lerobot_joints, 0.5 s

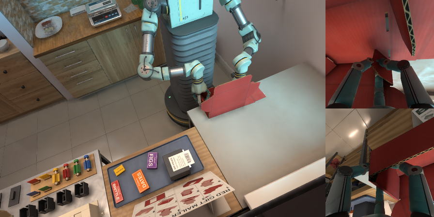R joints 54 31 -82 109 73 -103 77, 473 -113 816, 29 1 -96, 82 51 26, 38, tips 0 -26 145, 29 17 146, -19 11 144. L joints 40 19 -50 93 68 -107 12, 548 91 820, 31 -12 -94, -30 93 -22, 0, tips 0 5 143, 4 -7 146, -5 -6 145. Torso joints 424. Base. Camera 1108 -426 1802, -57 6 -82, 32 93 -16
{"right_j1.pos": 54.3, "right_j2.pos": 30.7, "right_j3.pos": -81.6, "right_j4.pos": 108.6, "right_j5.pos": 73.3, "right_j6.pos": -102.5, "right_j7.pos": 77.4, "right_grip.pos": 27, "right_thumb_x.pos": 0.0, "right_thumb_y.pos": -25.6, "right_thumb_z.pos": 144.7, "right_index_x.pos": 29.2, "right_index_y.pos": 17.0, "right_index_z.pos": 146.5, "right_middle_x.pos": -19.3, "right_middle_y.pos": 10.9, "right_middle_z.pos": 144.5, "left_j1.pos": 40.3, "left_j2.pos": 19.4, "left_j3.pos": -49.9, "left_j4.pos": 93.0, "left_j5.pos": 67.8, "left_j6.pos": -106.7, "left_j7.pos": 12.4, "left_grip.pos": 0, "left_thumb_x.pos": 0.0, "left_thumb_y.pos": 5.5, "left_thumb_z.pos": 142.7, "left_index_x.pos": 4.2, "left_index_y.pos": -7.4, "left_index_z.pos": 145.9, "left_middle_x.pos": -4.9, "left_middle_y.pos": -5.9, "left_middle_z.pos": 145.3, "t1.pos": 424.4, "forward.pos": 0.0, "left.pos": 0.0, "turn_left.pos": 0.0}

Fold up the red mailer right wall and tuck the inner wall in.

{"right_j1.pos": 54.6, "right_j2.pos": 30.5, "right_j3.pos": -81.5, "right_j4.pos": 108.4, "right_j5.pos": 73.9, "right_j6.pos": -103.0, "right_j7.pos": 77.7, "right_grip.pos": 14, "right_thumb_x.pos": 0.0, "right_thumb_y.pos": -23.5, "right_thumb_z.pos": 144.7, "right_index_x.pos": 20.3, "right_index_y.pos": 12.0, "right_index_z.pos": 144.4, "right_middle_x.pos": -17.7, "right_middle_y.pos": 9.9, "right_middle_z.pos": 144.4, "left_j1.pos": 39.6, "left_j2.pos": 19.0, "left_j3.pos": -50.3, "left_j4.pos": 90.6, "left_j5.pos": 66.7, "left_j6.pos": -104.7, "left_j7.pos": 10.3, "left_grip.pos": 22, "left_thumb_x.pos": 0.0, "left_thumb_y.pos": -15.2, "left_thumb_z.pos": 129.5, "left_index_x.pos": -24.3, "left_index_y.pos": 13.9, "left_index_z.pos": 117.7, "left_middle_x.pos": 24.5, "left_middle_y.pos": 14.2, "left_middle_z.pos": 117.8, "t1.pos": 423.9, "forward.pos": -0.1, "left.pos": 0.0, "turn_left.pos": 0.0}
